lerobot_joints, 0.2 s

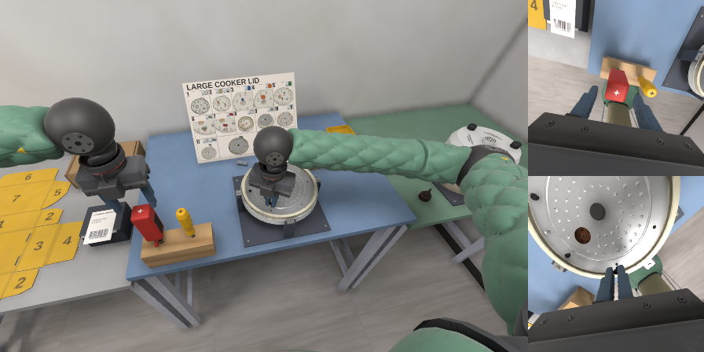R joints 59 44 -75 132 68 -99 115, 533 -101 132, 0 0 -100, -52 -85 0, 8. L joints 94 61 -97 142 -92 86 -96, 493 215 251, 0 0 -100, 6 -100 0, 62. Torso joints 781. Base. Head -10 48. Camera 140 -12 689, 66 -11 -74, -17 -99 0
{"right_j1.pos": 59.3, "right_j2.pos": 43.6, "right_j3.pos": -74.9, "right_j4.pos": 131.8, "right_j5.pos": 68.3, "right_j6.pos": -99.4, "right_j7.pos": 114.7, "right_grip.pos": 7, "left_j1.pos": 93.7, "left_j2.pos": 61.3, "left_j3.pos": -96.8, "left_j4.pos": 141.7, "left_j5.pos": -92.3, "left_j6.pos": 86.1, "left_j7.pos": -96.4, "left_grip.pos": 57, "t1.pos": 781.4, "forward.pos": 0.0, "left.pos": 0.0, "turn_left.pos": 0.0, "pan.pos": -9.7, "tilt.pos": 47.6}

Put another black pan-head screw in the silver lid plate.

{"right_j1.pos": 58.9, "right_j2.pos": 43.6, "right_j3.pos": -75.1, "right_j4.pos": 131.7, "right_j5.pos": 67.8, "right_j6.pos": -99.1, "right_j7.pos": 114.6, "right_grip.pos": 0, "left_j1.pos": 93.7, "left_j2.pos": 61.3, "left_j3.pos": -96.8, "left_j4.pos": 141.7, "left_j5.pos": -92.3, "left_j6.pos": 86.2, "left_j7.pos": -96.4, "left_grip.pos": 57, "t1.pos": 781.4, "forward.pos": 0.0, "left.pos": 0.0, "turn_left.pos": 0.0, "pan.pos": -9.7, "tilt.pos": 47.6}
